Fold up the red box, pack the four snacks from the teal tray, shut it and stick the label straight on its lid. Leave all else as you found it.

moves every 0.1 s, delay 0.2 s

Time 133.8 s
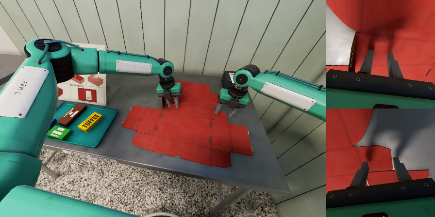C544 R572627366490599503596510473055e633570291 L514626383525597494593474474030e419548347 E512544

R499504500
hold
R500504500 L500505499
R503504500 L504505498
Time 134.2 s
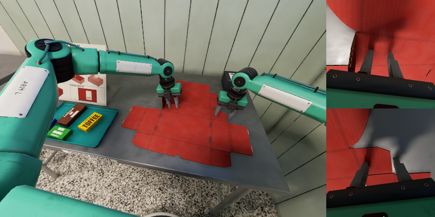C544 R572628366491600502596509473055e633570292 L514626383525597494593474474030e419548347 E512544

R505504500 L508505498
R500504502 L508505498
R494503503
R490503504
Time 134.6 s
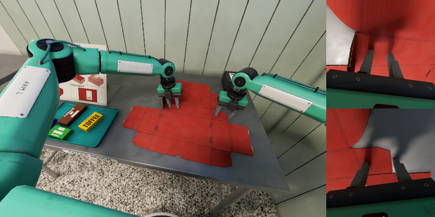C544 R573628366491600502596509473054e633570292 L516626383524597494593475474030e422548348 E512544

R488502504
R488501504
R489498503
R490494502
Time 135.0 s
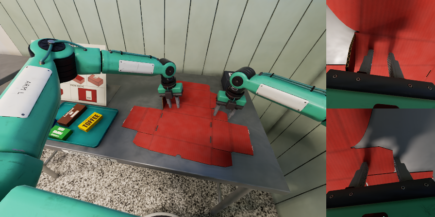C544 R571628367493600501596507472058e631570294 L515626384523597494594476475032e421548348 E512544

R489489502
R488483502502499504500e498493503
R486480502502499506500
R483480503502499507500
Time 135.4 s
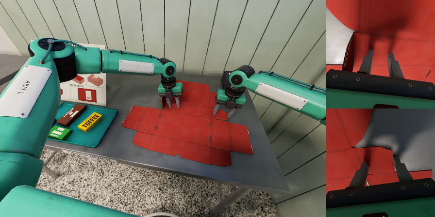C544 R570625368493600502596507473058e631568294 L515626384523597494594477475031e421547347 E512544

R480481504502499508500
R476483505503499509500
R472486506503500510490
R467491507503500511500
